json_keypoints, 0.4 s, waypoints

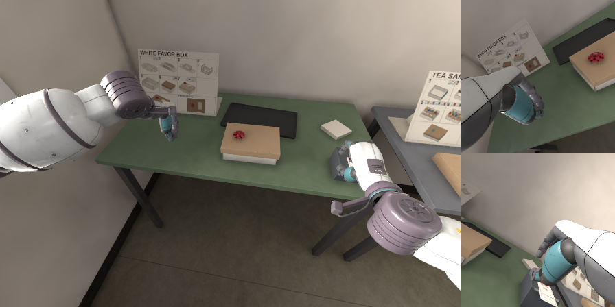R 597 -341 951, 66 -13 -74, 73 -15 67, 15, tips 22 33 153, 23 82 154, 8 54 92. L 726 209 937, 0 0 -100, -100 6 0, 0, tips 21 -50 153, 30 -65 154, 6 -63 153. Base. Head 0 47. Camera 218 0 1384, 68 0 -73, 0 -100 0
{"right": {"points": [517.8, -325.3, 1040.2, 583.9, -338.5, 939.3, 609.5, -343.8, 963.0], "thumb": [21.7, 32.7, 152.7], "index": [23.2, 82.4, 154.4], "middle": [8.4, 54.5, 92.4]}, "left": {"points": [725.3, 208.6, 1056.6, 715.8, 209.1, 936.6, 735.8, 207.9, 936.7], "thumb": [20.7, -50.0, 152.6], "index": [30.1, -64.7, 154.4], "middle": [5.8, -63.1, 153.5]}, "base": [0.0, 0.0, 0.000], "head": [0.000, 0.819]}

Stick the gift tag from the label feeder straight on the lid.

{"right": {"points": [461.9, -393.7, 989.9, 545.1, -411.4, 903.4, 566.1, -415.9, 931.8], "thumb": [21.4, 32.6, 153.0], "index": [22.1, 83.4, 154.7], "middle": [8.4, 54.3, 93.4]}, "left": {"points": [725.8, 208.8, 1056.3, 716.0, 209.5, 936.3, 736.4, 208.3, 936.3], "thumb": [21.9, -52.5, 152.4], "index": [29.8, -62.2, 153.7], "middle": [5.8, -63.1, 153.4]}, "base": [0.0, -0.1, 0.000]}
